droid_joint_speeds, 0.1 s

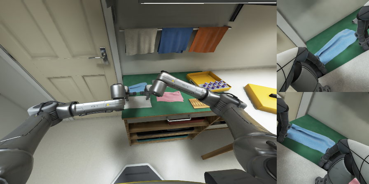R joints 49 44 -49 109 -147 78 -114, 616 -101 17, 6 10 -99, 100 -1 6, 26, tips 15 31 133, 25 72 135, 6 76 135, -11 74 132. L joints 52 38 -71 117 20 -83 91, 614 47 17, 6 -10 -99, -100 -2 -6, 30, tips 15 -30 133, 24 -75 135, 7 -76 135, -12 -74 132. Torso joints 664. Base. Head -4 45. Camera 136 -6 564, 70 -4 -71, -6 -100 0

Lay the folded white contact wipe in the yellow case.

[-0.03, 0.01, -0.01, 0.08, -0.07, 0.01, 0.05, 0.75, 0.005, 0.020, -0.005, -0.001, -0.019, 0.004, 0.000, -0.030, 0.007, 0.000, 0.000, 0.000, -0.04, 0.02, -0.02, 0.05, -0.10, -0.01, 0.03, 0.73, 0.003, -0.029, 0.006, -0.003, 0.026, -0.003, 0.000, 0.027, -0.003, 0.000, 0.000, 0.000, 0.000, 0.000, 0.000, 0.00, 0.00, 0.00]
